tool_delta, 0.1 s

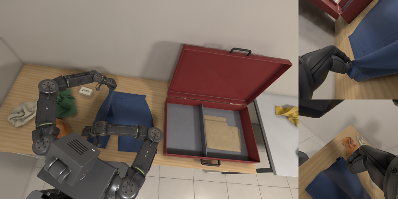R -256 1015 230, 0 100 0, -100 0 8, 0, tips 13 41 100, 14 50 106, 3 48 105, -11 44 103, -23 45 92. L -164 1087 629, -2 100 7, -99 -1 -15, 0, tips 15 -41 101, 16 -52 106, 3 -44 104, -11 -41 102, -23 -43 92. Base. Camera 1965, 11 89 45, 99 -12 0

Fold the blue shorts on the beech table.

R497470472500500498500t504519489i503482493m501492496r500500500l500500500 L503484485499498499501t501480488i501522491m501506497r500499500l500500500 B500500500
